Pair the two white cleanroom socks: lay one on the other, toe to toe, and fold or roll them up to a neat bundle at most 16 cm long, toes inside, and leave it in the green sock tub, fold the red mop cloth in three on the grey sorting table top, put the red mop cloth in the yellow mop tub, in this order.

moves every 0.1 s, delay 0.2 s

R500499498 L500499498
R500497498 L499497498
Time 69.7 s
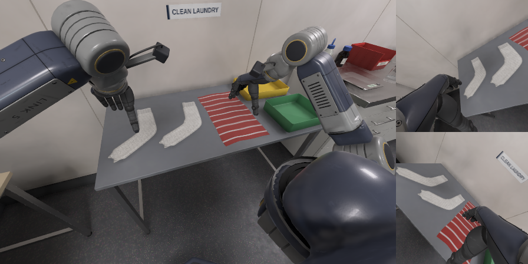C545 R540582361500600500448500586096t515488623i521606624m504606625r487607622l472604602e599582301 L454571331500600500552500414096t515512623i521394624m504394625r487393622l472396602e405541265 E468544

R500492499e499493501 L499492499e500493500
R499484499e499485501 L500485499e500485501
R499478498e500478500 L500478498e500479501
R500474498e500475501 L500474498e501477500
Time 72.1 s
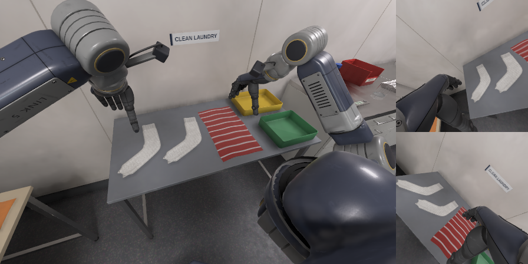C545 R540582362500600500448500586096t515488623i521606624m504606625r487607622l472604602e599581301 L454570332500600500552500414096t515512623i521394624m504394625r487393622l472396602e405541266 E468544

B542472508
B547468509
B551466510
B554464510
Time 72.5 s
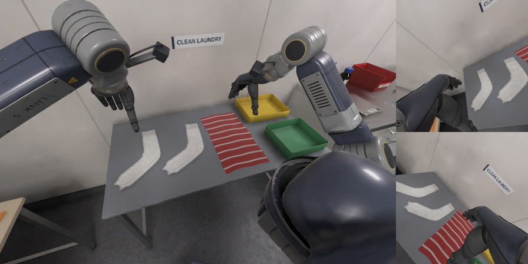C545 R540582361500600500448500586096t515488623i521606624m504606625r487607622l472604602e599581301 L454571332500600500552500414096t515512623i521394624m504394625r487393622l472396602e405541266 E468544

B556463510
B555463511
B553465511
B549467509
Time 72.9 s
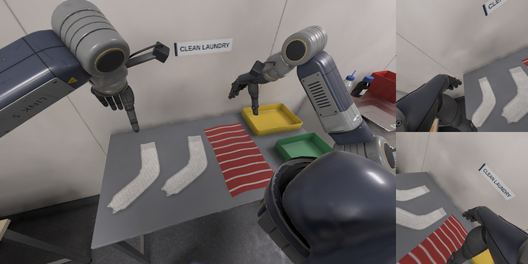C545 R540582361500600500448500586096t515488623i521606624m504606625r487607622l472604602e599581301 L454571331500600500552500414096t515512623i521394624m504394625r487393622l472396602e405541265 E468544

B544470508
B538475507
B531480506
B522485504
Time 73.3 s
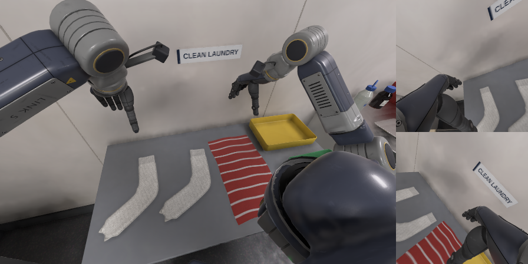C545 R540582360500600499448500586096t515488623i521606624m504606625r487607622l472604602e599581299 L454571331500600500552500414096t515512623i521394624m504394625r487393622l472396602e405540264 E468544

B513491503
hold
hold
hold
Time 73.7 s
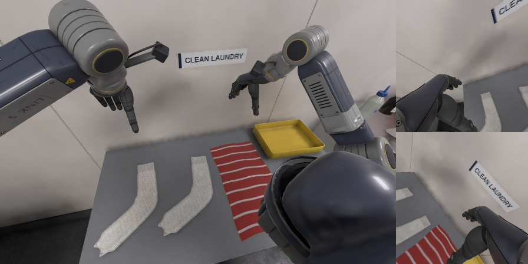C545 R540582360500600499448500586096t515488623i521606624m504606625r487607622l472604602e599581299 L454571330500600499552500414096t515512623i521394624m504394625r487393622l472396602e405540263 E468544

hold
hold
hold
hold
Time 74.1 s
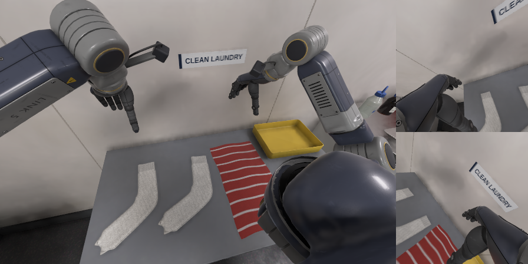C545 R540582361500600500448500586096t515488623i521606624m504606625r487607622l472604602e599581302 L454570331500600500552500414096t515512623i521394624m504394625r487393622l472396602e405541266 E468544

hold
hold
hold
R497504499500501500500m500499500r500499500 L501505497500503500500i500501500m500501500r500501500
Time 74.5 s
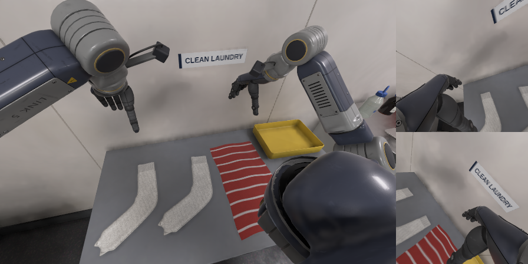C545 R540582361500600500448500586096t515488623i521606624m504606625r487607622l472604602e599581301 L454571331500600500552500414096t515512623i521394624m504394625r487393622l472396602e405541265 E468544

R494511500500502500500m500499500r500498500l500498501 L503513495500506500500i500501500m500501500r500503500l500502501
R490520499500503500500t500505502i500497501m500499500r500498500 L504524490500510500500t500494502i500503501m500502500
R486527499501504500500t500503501m500497500r500497500 L506532486501514500500t500497501m500503500r500503500
R484532499501505500500t500506502i500497501l500499501 L508536483501517500500t500497501i500505501m500501500l500501501
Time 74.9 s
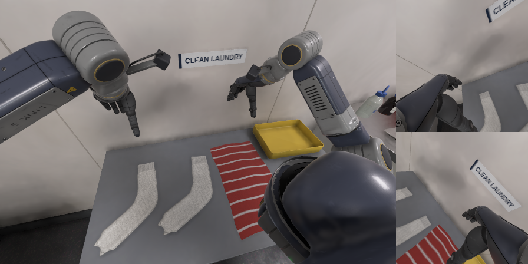C545 R538587361500600499451500587096t515489623i521605624m504606625r488605622l472603603e598584301 L455576329500600500544500410096t515511623i521396625m504395625r487396622l472397603e402544264 E468544

R483533499500506500500t500514503i500492502m500494500r500496500l500498501e494518498 L509538483500518499500t500492502i500508501m500504500r500503500l500502501
R483534499500506500500t500501500i500498500m500499500e494517497 L509539484500518499500t500498500i500501500m500501500
R484534499501506500500t500505501i500497501m500498500r500496500l500497502e492519497 L509539484500518500500t500493502i500501501m500503501r500504500l500503502e485530490
R484534499501506500500t500496498i500500499m500497500r500498500l500502499e491520498 L509539484500518500500t500501499i500499499m500503500l500498499
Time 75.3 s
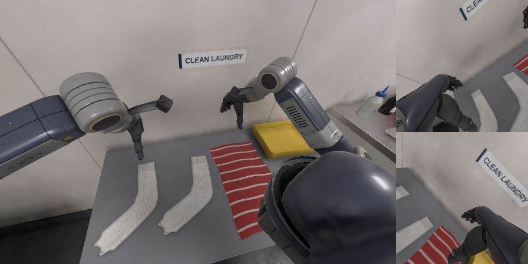C545 R532600362500600500457500590087t515498626i521599626m504601625r488601622l472601604e596591300 L459591324500600500522500403090t515505625i521403626m504398625r488398622l472399604e396551262 E468544

R483533499501505500500t500502500i500498500m500498500r500497500l500497502e490519498 L509539484500518500500t500497501i500504500m500502500r500504500l500503502
R483533499501505500500t500512501i500493501m500496500e489519498 L508539483501518499500t500488502i500508501m500504500
R484534499500506500500t500502499i500501498m500496500r500496500l500499501e488519498 L508539483501518499500t500499499i500503500m500505500r500503500l500501501
R484534499500506500500t500501500i500508498m500499500r500499500l500498501e487519498 L508539483500518500500t500503498i500501499r500502500l500502501
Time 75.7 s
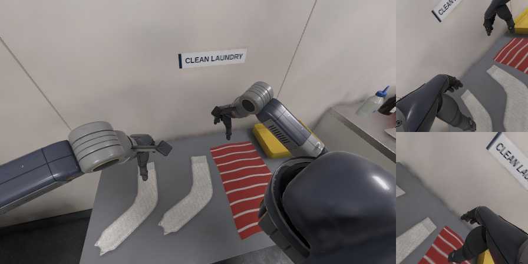C545 R524617362500600501466499594081t515500626i521593628m504598625r488597622l472598606e592601298 L463611316500600501491501400082t515500626i521405626m504401626r488403622l472402606e389567255 E468544

R483533500501506500500t500506500i500503499m500497500r500498500l501498501e487518498 L509539484500518500500t500506498i500499499m500504500r500503500l501503501
R484534500501506500500t500499499i500500499m500496500r500497500l501496502e486518498 L509540484500517499500t500500499i500501499m500503500l501504502
R484534500501506500500t500499499i500493499m500495500r500495500l500496502e486517497 L509539484501517499500t500493501i500503501r500504500l500503501
R483534499501505500500t500497499i500502499m500499500r500497500l500497501 L509539484501518500500t500482501i500509501m500505500
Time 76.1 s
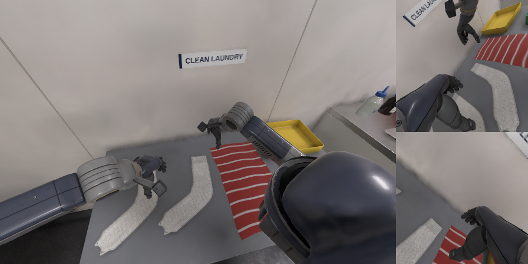C545 R517632363500600501475499597074t515506626i521596627m504594625r488595622l472596607e586609297 L467628310501600501465501406080t515501625i521407626m504407626r488406621l473406608e386577250 E468544

R483533499500505500500t500511500i500497500m500496500r500496500l500497501 L508539484500518500500t500497500i500503500r500504500l500502501
R484534499500506500500t500502500i500496500 L508539484500518500500t500501499
R484534500501506500500t500502500m500495500r500496500l500499500 L508539484501517499500t500502499i500499499m500502499r500503500l500503501e500502499
R484532500501505500500 L508538485501517499500t500488499i500505500m500505499e502490508
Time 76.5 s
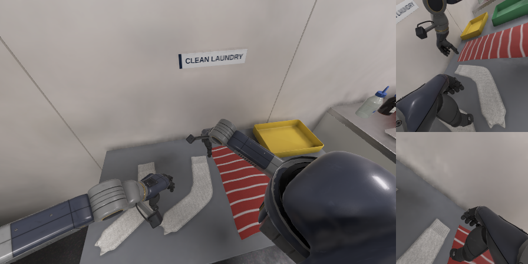C545 R511646363500600501482499598069t515508625i521594626m504591625r488590622l473589609e581615296 L470643304501600501444501417064t515491625i521413626m504411626r488410621l472408608e385582247 E468544

R486529500501505500500i500497500m500498500l499501500 L508534486500516500500t500500499i500501500m500501500r500502500l500502501e505481517
R490522499500504500500t500504500i500499500 L506524490500511500500t500496500i500504500m500502500e507483517
R494513498500502500500t501511500i500496500m500497500 L503515493500507500500t500506500i500499500m500499501e506489512
R498505499t500500499i500501500m500499500 L501507496e503495506
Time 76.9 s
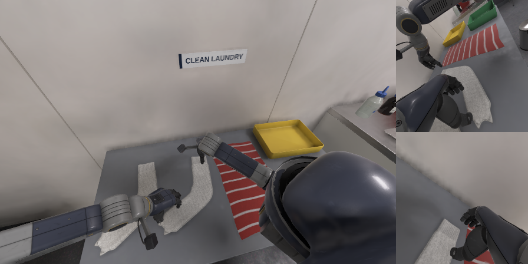C545 R504660364500600502490499599066t515507625i521588626m504587625r488587622l473587610e574621295 L474659298501600501425502434059t515489624i521414626m504414625r488412621l472410609e387579250 E468544

Rt500496500i500499500 Le501498502
Rm500501500
Rt500497500
hold
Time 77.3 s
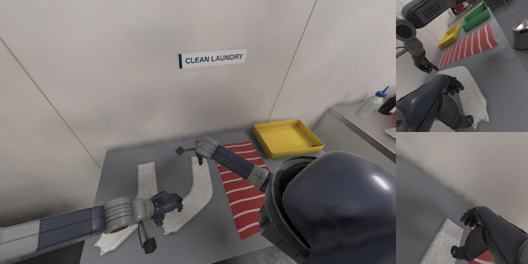C545 R503662364500600502491498600063t515509624i521587626m504586625r488587622l472589609e572623295 L474662297501600501423502437064t515492624i521414626m504413626r488413621l473411609e388577253 E468544

hold
L501499498
R500498498
hold
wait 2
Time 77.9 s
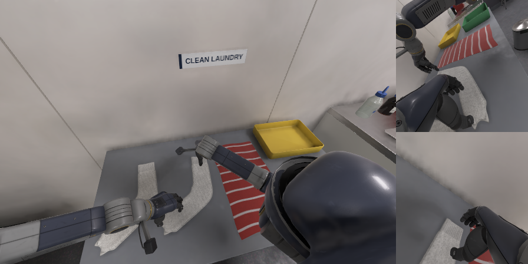C545 R503662364500600502491498600064t515507624i521587626m504586625r488587622l472589609e572622294 L474662297501600501423502437064t515493624i521414626m504413626r488413621l473411609e388577253 E468544

R500505500 L501505499
R500512500 L501512499
R500519500e498503498 L501519499
R499523501e498503497 L500523500
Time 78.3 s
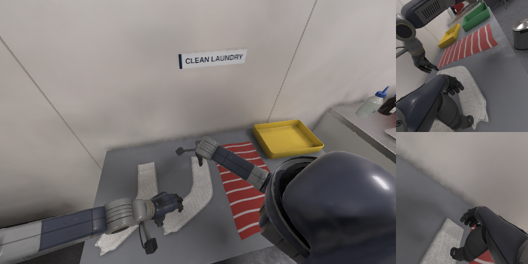C545 R503664364500600502491498600064t515507624i521587626m504586625r488587622l472589609e572623294 L474665297501600501423502437064t515493624i521414626m504413626r488413621l473411609e389579253 E468544

R500521500e497504496 L500521500
R500516499e498504496 L500516499
R500510499 L500511499
R500505499 L500506499
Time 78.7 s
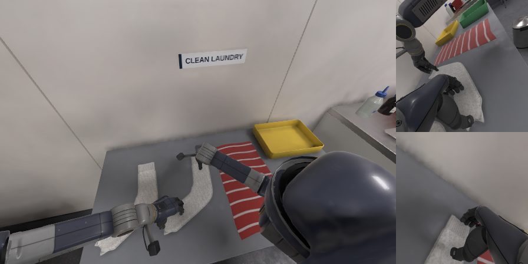C545 R503673364500600501491499600064t515507624i521587626m504586625r488587622l472589609e571624292 L474673298501600501423501437064t515493624i521414626m504413626r488413621l473411609e390584252 E468544

hold
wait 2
R500500499 L500500499
R500501499 L500501499
R500502499 L501502499
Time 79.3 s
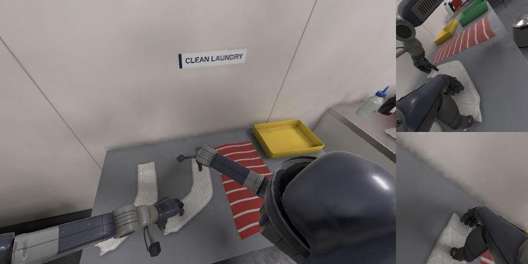C545 R503675365500600502491498600064t515507624i521587626m504586625r488587622l472589609e571625292 L474675298501600501423502437064t515493624i521414626m504413626r488413621l473411609e391587252 E468544

R500502499 L501502498
L500501498
L499501499500499500500
L500501499
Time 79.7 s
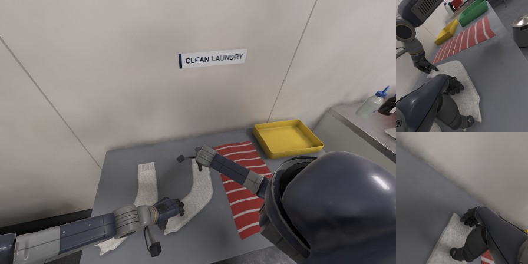C545 R503675365500600502491498600065t515507624i521587626m504586625r488587622l472589609e571625292 L475676298502600501423502437064t515493624i521414626m504414626r488413621l473411609e391588252 E468544

hold
Rt500503500i500497500m500497500r500497500l500498500 Lt500497500i500503500m500503500r500503500l500503500
R500500498t500505500i500499500m500499500r500494500l500495500 Lt500494500i500502500m500502500r500506500l500506500
R500500497501500500500t500511500i500496500m500497500l500495500 L501501500500500500500t500488500i500505500m500503500
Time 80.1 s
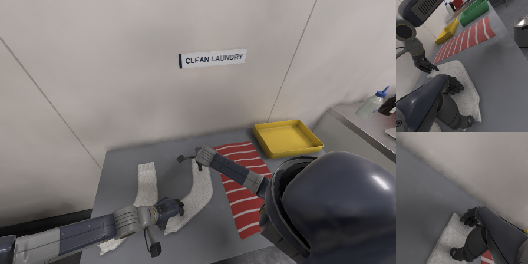C545 R503675365500600502491498600065t515507624i521587626m504586625r488587622l472589609e571625292 L475676298502600501423502436064t515493624i521414626m504414625r488413621l473411609e391588252 E468544

R500501496t501517499i500493500m500496500r500496500l500496500 L501501501t501483498i500508499m500505499r500505500l500503500
R501501496501500500500t501517498i500492499m500495499r500497500l500497500 L502501501501500500500t501485498i500509499m500506499r500504500l500503500
R501501497t501514498i500492499m500493499r500495500l500496500 Lt501487498i500509499m500507499r500506500l500505500
R500500497501500500500t500511498i500492499m500492499r500493500l500493500 L501500500500500499500t500491499i500508500m500507500r500507500l500507500
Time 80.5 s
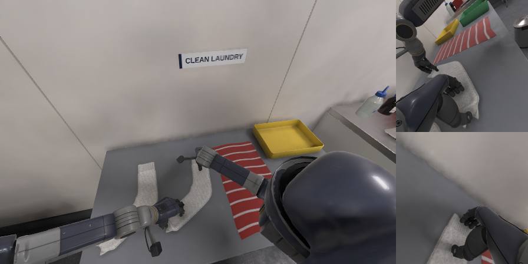C545 R503675364500600502491498600053t515515624i521583626m504583625r488582622l472583610e571625291 L475676298502600501423503436050t515482624i521419625m504417625r488419621l473417609e391588252 E468544

R500500497t500509499i500492500m500493500r500493500l500493500 L501500500t500493499i500508500m500507500r500507500l500507500
R501500497501500500500t500507499i500493500m500494500r500494500l500494500 L502500500t500494499i500507499m500507500r500506500l500506500
R501499496t500506499i500494499m500495500r500494500l500495500 L502500500501500500500t500495499i500507499m500506500r500506500l500506500
R500499496501500500500t500506499i500494499m500494500r500494500l500495500 L502500500t500496499m500505500r500505500l500505500
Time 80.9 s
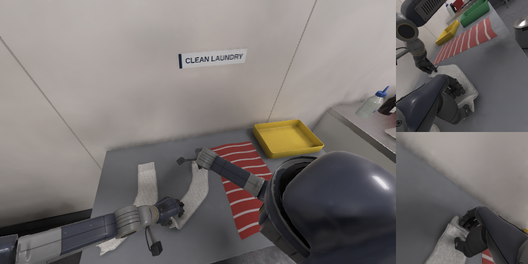C545 R503676363500600503491497600026t516531622i521571625m504573624r488574622l472575610e571626289 L476676299503600502423504436025t516468622i521429625m504426624r488427622l473426609e392589252 E468544

R500500496t500505499i500495499m500495500r500495500l500495500 L501500500501500499500t500496500i500505500m500504500r500505500l500504500
R500500497501500500500t500505499i500496500m500496500r500496500l500495500 L501500501t500496500i500504500m500504500r500504500l500504500
R500499497t500504499i500496500m500496500r500496500l500496500 L501500501t500496499i500504499m500504499r500503500
R500499496501500500500t500504500r500496500l500496500 L502499501t500495499i500504499m500504500r500504500l500504500
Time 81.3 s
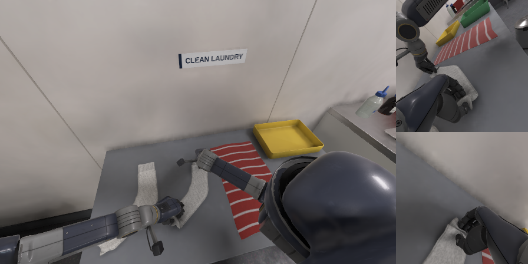C545 R503676362500600504491496599015t516537621i521565624m504567624r488567622l472570610e571626288 L477676299504600503423505436015t516463621i521435624m504432624r488433622l472431609e392590251 E468544

Rt500504499i500497499m500497499 L502499500501500499500i500504499m500504500l500504500
R501499497501500500500t500504499i500497499m500497499r500497500l500497500 L502500500r500503500
R501499496i500496499m500497499r500497500l500497500 L502500500t500497499i500503500m500503500r500502500l500503500
R500500496501500501500m500498500 L502499500t500496499i500504500r500503500
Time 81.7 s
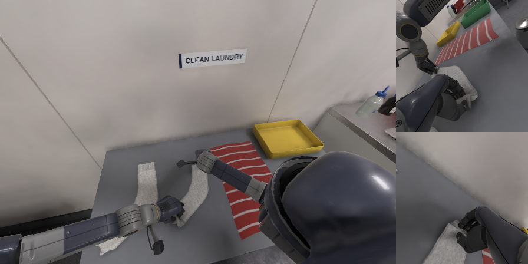C545 R503676361500600505491495599007t516541621i521562624m504564624r488563622l472565610e571627287 L477676300504600504423506436006t516459621i521439623m504437624r488438622l472436610e392590252 E468544

R500500497t500503500 L502499500501500499500m500502500l500502500
R501499497501500500500m500498500r500499500 L502500501t501496499i500504499m500502499r500502500l500502500
R500499496t500504499i500497499r500499500l500499500 L502500501t501495499i500504499m500502500r500502500l500502500
R500500496501500500500i500496499m500498500r500498500l500498500 Lm500502500
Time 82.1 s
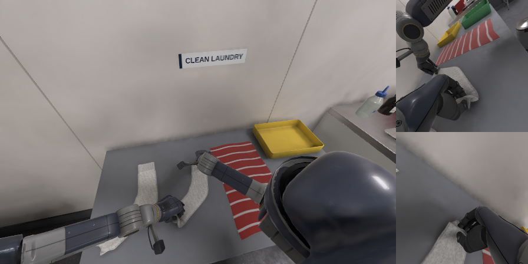C545 R504676360499600507491493599004t516542621i521560624m504561624r488560622l472562610e572627285 L478676301506600505423507436002t516457621i521441624m504440624r488441622l472439610e392591252 E468544

Rt500504498i500495499m500498500 Li499505499r500502500l500501500
Lt500494498m500502499l500502500
Rm500498500r500499500 Li500506498r500502500
Rt500505499 Li500506498m500502500
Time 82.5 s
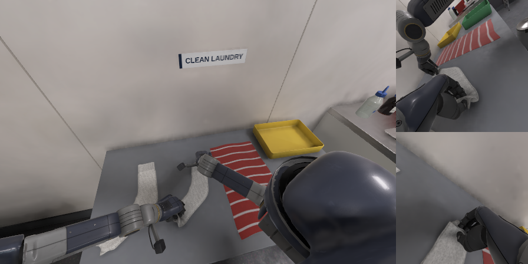C545 R504676359499600508491492599002t516543621i521560624m504560624r488558622l472560610e572627284 L479676301506600505423508436001t516457621i521441624m504441624r488443622l472441609e393591252 E468544

R500499499 Lm500502500
R500498499i500495499m500498499r500499500l500499500 L500498499
R500496499t500506498 L500496499l500501500
R500493499i500494499m500497499r500498500l501498500 L501493499
R500489499 L501489499t501493497i500506498
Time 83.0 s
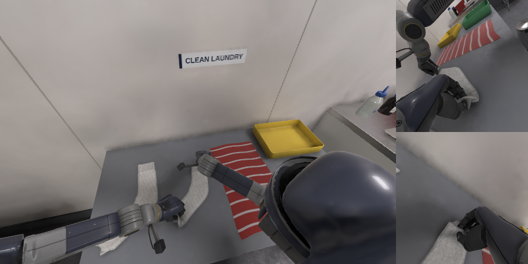C545 R504675359499600508491492599002t516543622i521560624m504559624r488557622l472559610e572627284 L479675301506600505423508436000t516457622i521441624m504443624r488445622l472442609e393591252 E468544

R501481499 L500481499
R500472499t500507498i499494498m500497500l500499500e504494510 L499473499m500502499e496471509
R500464499e504492514 L500465499t501493498e496462510
R500459499r500499500e502491516 L501459498e496460508
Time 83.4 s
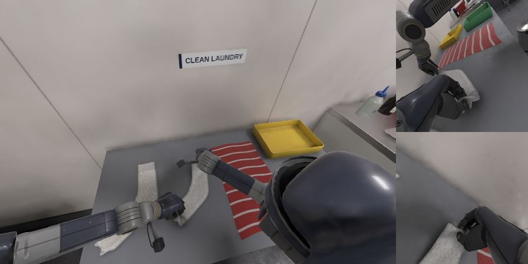C545 R504669359499600508491492599001t516543622i521559625m504558624r488556622l473558610e573627285 L479669301506600505423508436000t516457621i521442624m504443624r488445622l472443609e392588252 E468544

R500457499t501508497i500493498m500497499l500499500e501491518 L500458498r500501500
R499460498r500498500 L500461498i499507498
R500471498l500499500 L500471499
R500482499t501509497m500497499 L500481499
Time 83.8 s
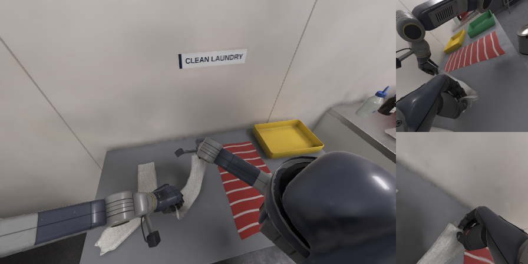C545 R504652359499600508491492599000t516543622i521559625m504557625r488555622l473557610e574623291 L479652301506600505423508436000t516457622i521441625m504443624r488445622l472443609e390572255 E468544

R500491499 L500491499t501492497m500502500l501501500
Rl500499500
R500499499i500492498m500496499 Lr500501500
Li500508498m500503499
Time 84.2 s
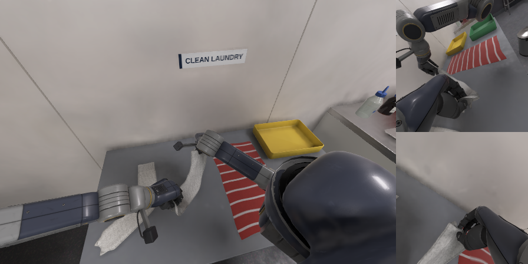C545 R504645359499600508491492599000t516543622i521559625m504557625r488553622l472556610e574621295 L479645301506600505423508436000t516457622i521441625m504443625r488446622l473444609e390563256 E468544

Rt500509496r500499500
Rt500510496i499491497m501496498l500499500
Lt501491497r500501500l500501500
Li499508497
hold
Lm500503499 B500504496
Lt501490496 B500517485
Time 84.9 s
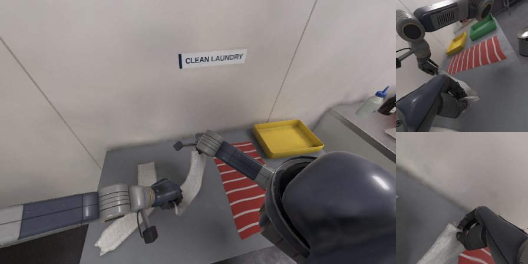C545 R504645359499600508491492599000t516543623i521558625m504556625r488552622l472554610e574621295 L479645301506600505423508436000t516457622i521442625m504444624r488447622l473445609e390563256 E468544

B500532472
Ll500501500 B501544462
L496499495501500499500 B501546460
B501541465
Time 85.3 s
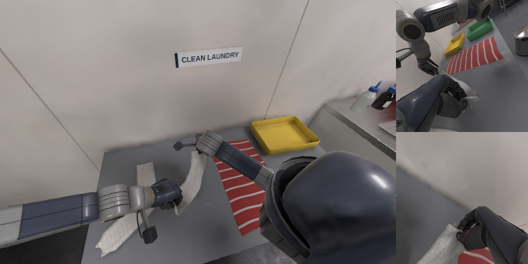C545 R502645358499600507491493599000t516543623i521558625m504556625r488552622l472554610e571621294 L477645300505600504423507436000t516457622i521442625m504444625r488447622l473445609e387563254 E468544

B500527476
L505500503
hold
hold
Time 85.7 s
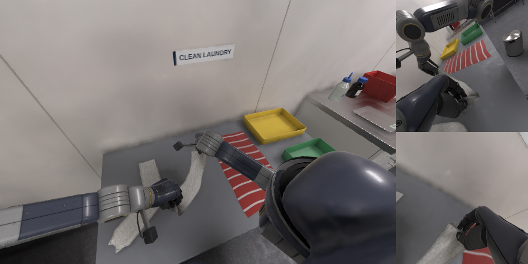C545 R504644360500600508491492599000t516543623i521558625m504556625r488552622l472554610e576621297 L480645302507600506423509436000t516457622i521442625m504444625r488447622l473446609e392563258 E468544

hold
hold
hold
hold
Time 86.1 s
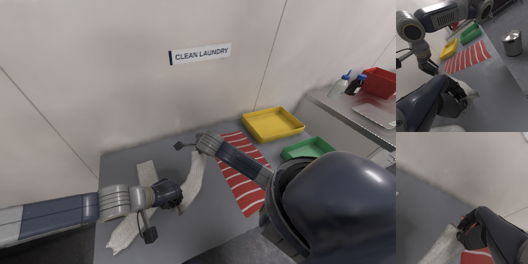C545 R503645359499600508491492599000t516543623i521558625m504556625r488552622l472554610e572621295 L478645301506600505423508436000t516457622i521442625m504444625r488447622l473446609e388563255 E468544

hold
hold
hold
hold
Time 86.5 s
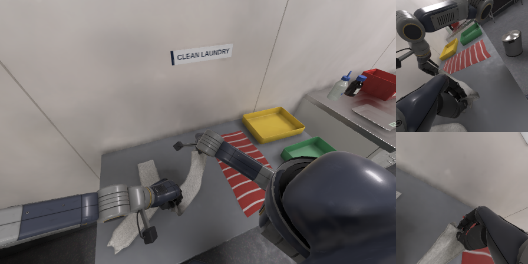C545 R504645359499600508491492599000t516543623i521558625m504556625r488552622l472554610e574621295 L479645301506600505423508436000t516457622i521442625m504444625r488447622l473446609e390563256 E468544

R492499497500499500500 L495499497500499500500
R483499496500497500500 L489500495500497500500
R469499495500495500500 L480500492500495500500
R458500494500493500500 L474500489500493500500
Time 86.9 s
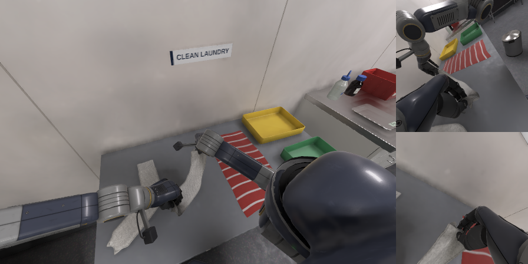C545 R501645359499600508490492599000t516543623i521558625m504556625r488552622l472554610e572621297 L477645301506600505424508435000t516457622i521442625m504444625r488447622l473446609e388563254 E468544

R451500493500491500500e472493529 L469500488499491501500
R449499492499491500500e470490529 L468500488499491501500
R449499492499491500500e466490526 L468499488499491501500
R450500493500491500500e465490523 L469500488499491501500
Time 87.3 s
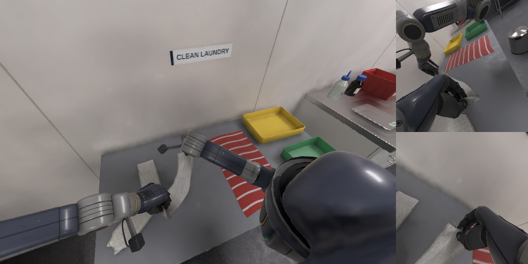C545 R483645357499600507479493597000t516543623i521558625m504556625r488552622l472554610e561619309 L466645297505600505432507427000t516457622i521442625m504444625r488447622l473446609e380564242 E468544

R452501493500491500500e466491519 L470502488499492501500
R456504494499492501500e468492514 L473505489499493501500
R468512496499494501500 L480513492499495501500
R480521497499496500500 L487522495499496501500
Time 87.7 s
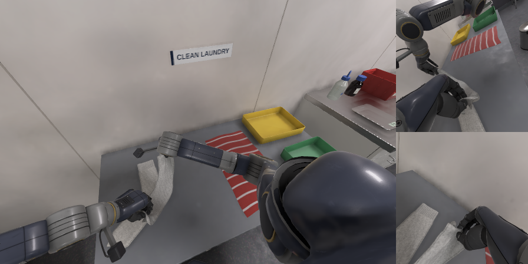C545 R464645355499600505467495594000t516543623i521558625m504556625r488552622l472554610e549616316 L454645293503600504441506420000t516457622i521442625m504444625r488447622l473446609e376563231 E468544

R488527499 L490527498499498501500
R490529501499500500500 L490528499
R486526501 L486526499499500501500
R482523501499500500500e482498502 L482523499
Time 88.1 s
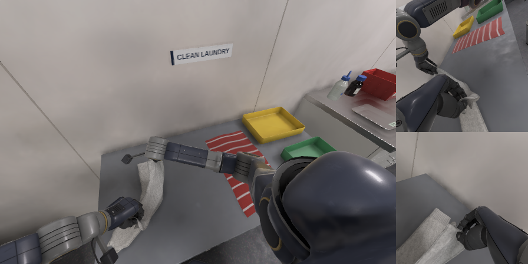C545 R453654354499600503461496592000t516543623i521558625m504556625r488552622l472554610e542616317 L446654291502600503445504416000t516457622i521442625m504444625r488447622l473446609e375568226 E468544

R481521500 L481521499499500501500
R483520499499500500500 L482521498498500501500
R486519498499500500500 L487519497
R490517497499500500500 L491517496499500501500
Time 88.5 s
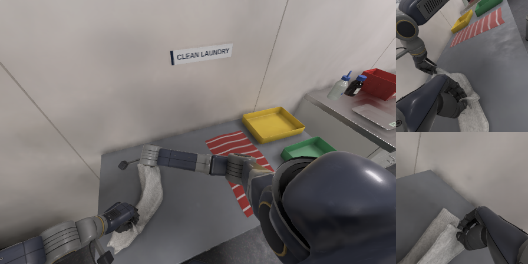C545 R445666355500600502461498592000t516543623i521558625m504556625r488552622l472554610e533616317 L438666291501600501445502416000t516457622i521442625m504444625r488447622l473446609e375569227 E468544

R494515496 L494516496
R497513496 L496514496
R499509498 L499509497
R500505499 L500505498
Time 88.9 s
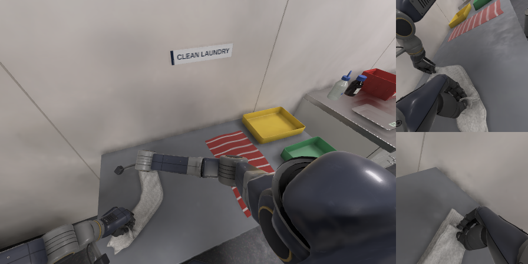C545 R440673354500600500461500592000t516543623i521558625m504556625r488552622l472554610e529617315 L434673290500600500445500416000t516457622i521442625m504444625r488447622l473446609e376573227 E468544

R500503500t500506498i500494498m500498499r500501500l500501500 L499502497t500495498i500506498m500501499r500499500l500498500
R499502502t499497500i500500499m500503500r500506500l500506500 L498501496t500504500i500500499m500497500r500494500l500495500
R499502504t499489502i500505500m500507501r500507499l500511500 L498501495500500500500t499511502i500496500m500493501r500490500l499490500
R499502505i500504500m500506501r500508500l500505499 L497501495t499511502m500494501
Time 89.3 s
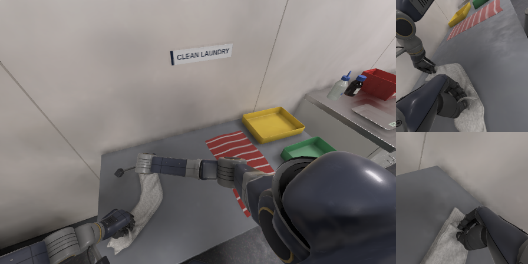C545 R440675354500600501461499592000t516542623i521558625m504555624r488553622l472555610e528617315 L433675289500600500445500416000t516457622i521442625m504444624r488447622l473445609e375574226 E468544

R499501504t499484501i500511501m499512501r500509500l500509500 L497501495t500515502i500490501m500489501r500491500l499489500
R499501503t499489501i500508501m499509501r500506501l500504500 L498501495t500507501i500494501m500492501r500496500l501495500
R500501504t499482500i500514500m499515500r500510500l500510500 L498501495t500510500i500488500m501486500r500491500l501491500
R500501504t500488500i500509500m500508500r500505500l500505500 L498501495t500503500i500493500m501492501r500496500l501497500
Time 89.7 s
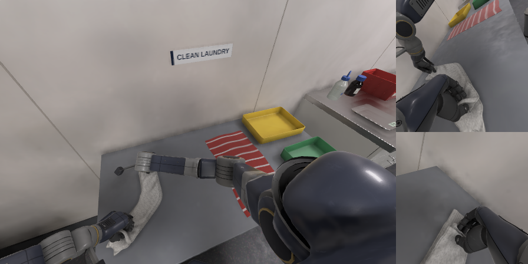C545 R439675356500600500461500592019t515531624i521564625m504564625r488563621l472565609e527616316 L432675287501600500445501416020t515471624i521435625m504436625r488436621l472433610e375573224 E468544

R499501503t500482500i500515500m500514500r500510500l500511500 L498501495t500509500i500486499m501485500r500490500l500490500
R499501503t500486500i500510500r500506500l500507500 L498501495t500504500i500492500m500491500r500496500l500496500
R500501504501500500500t500483499i500514499m500513499r500510500l501509500 L498501495500500500500t500510500i500486499m500485499r500490500l500490500
R500501504t500486499i500511499m501510500r500507500l500507500 L498501496t500505500i500492500m500492500r500495500l500495500
